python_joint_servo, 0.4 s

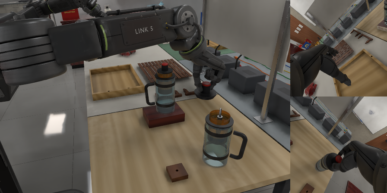R joints 110 48 -109 74 90 -55 24, 661 -298 1059, -1 1 -100, 100 9 -1, 10, tips 13 24 104, 13 56 105, 6 38 52, -8 34 48, -18 34 43. L joints 136 83 -121 121 79 -71 40, 468 347 1082, 0 0 -100, -100 0 0, 81, tips 13 10 103, 18 -89 104, 3 -90 105, -11 -90 102, -24 -88 86. Torso joints 708. Base. Camera 391 -799 1328, 18 87 -47, 97 -23 -5
right.servo_j([1.912, 0.829, -1.906, 1.299, 1.578, -0.957, 0.424])
right.gripper.move(0.010)
right.move_thumb(0.013, 0.024, 0.104)
right.move_index(0.013, 0.056, 0.105)
right.move_middle(0.006, 0.038, 0.052)
right.move_ring(-0.008, 0.034, 0.048)
right.move_little(-0.018, 0.034, 0.043)
left.servo_j([2.376, 1.444, -2.111, 2.110, 1.384, -1.235, 0.693])
left.gripper.move(0.081)
left.move_thumb(0.013, 0.010, 0.103)
left.move_index(0.018, -0.089, 0.104)
left.move_middle(0.003, -0.090, 0.105)
left.move_ring(-0.011, -0.090, 0.102)
left.move_little(-0.024, -0.088, 0.086)
torso.move(0.708)
base.move(0.000, 0.000, 0.000)

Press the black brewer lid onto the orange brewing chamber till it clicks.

right.servo_j([1.812, 0.706, -1.878, 1.036, 1.595, -0.915, 0.356])
right.gripper.move(0.000)
right.move_thumb(0.014, 0.036, 0.101)
right.move_index(0.015, 0.044, 0.102)
right.move_ring(-0.008, 0.034, 0.047)
left.servo_j([2.378, 1.446, -2.110, 2.112, 1.385, -1.237, 0.693])
